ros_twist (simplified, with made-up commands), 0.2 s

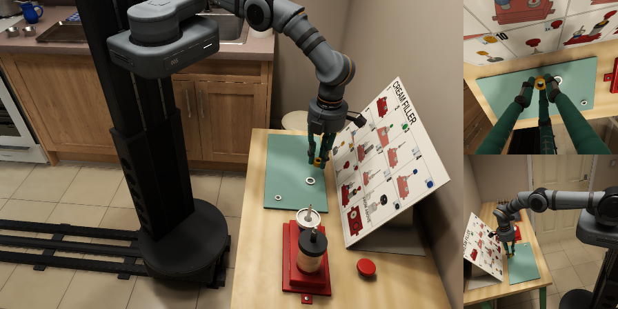R 545 161 923, 1 0 -100, 91 -40 1, 26. Base. Camera 863 -567 1615, -51 55 -66, 75 66 -2

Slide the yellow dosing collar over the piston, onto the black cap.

twist: {linear: {x: 0.017, y: -0.013, z: 0.024}, angular: {x: -0.02, y: -0.02, z: 0.02}}
gripper: {position: 0.023}
cmd_vel: {linear: {x: 0.000, y: 0.000}, angular: {z: 0.00}}
